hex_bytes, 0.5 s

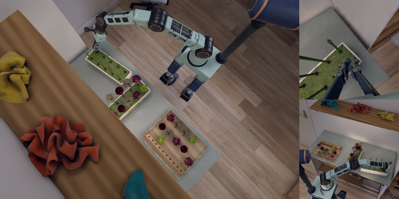R -409 1125 602, -45 87 -20, -40 0 91, 7. Base. Camera 1260, 0 98 18, 100 0 0

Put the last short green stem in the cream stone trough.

73280196F7FD80B7FDFFF800800800
